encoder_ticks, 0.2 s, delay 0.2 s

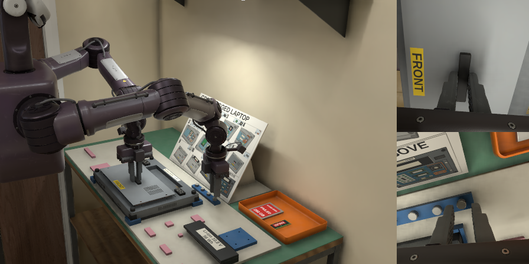R joints 100 8 -128 61 -62 26 -28, 604 -105 834, 0 0 -100, -10 -100 0, 23. L joints 103 24 -113 114 -70 3 92, 389 67 854, 0 0 -100, 100 7 0, 13. Torso joints 683. Base. Camera -70 -1274 1564, 43 83 -36, 89 -46 1
3190,2142,594,2742,1348,2338,1725,23,3216,2326,765,3349,1256,2086,3100,13,683,0,0,2048

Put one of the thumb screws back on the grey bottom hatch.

3190,2143,595,2745,1348,2337,1726,23,3217,2330,764,3352,1256,2085,3098,0,683,0,0,2048
